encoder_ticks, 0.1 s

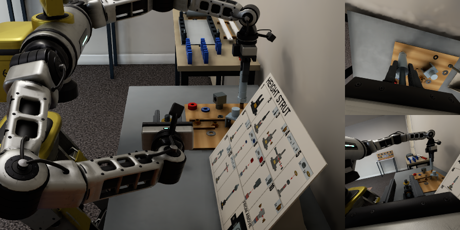R joints 12 77 -34 119 -12 54 -106, 321 -152 205, 1 100 0, 100 -1 0, 37. L joints 100 29 -115 53 -70 79 20, 590 270 129, 0 -1 -100, 0 -100 1, 27. Torso joints 334. Base. Camera 308 -1038 669, 3 89 -46, 100 -3 0
2180,2927,1661,3399,1906,2662,841,37,3184,2379,737,2651,1248,2951,2274,27,334,0,0,2048

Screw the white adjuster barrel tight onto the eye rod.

2178,2928,1660,3399,1906,2662,839,37,3229,2402,724,2749,1247,2951,2380,0,335,0,0,2048
